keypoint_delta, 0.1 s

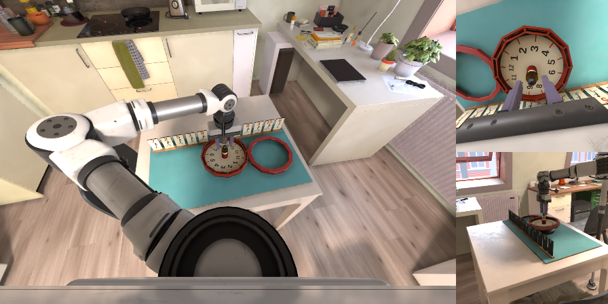R -14 531 419, 0 100 1, -98 0 -22, 40. Base. Head 0 54. Camera 1422, 0 81 59, 100 0 0

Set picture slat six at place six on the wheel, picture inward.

R510477507499500504501500496
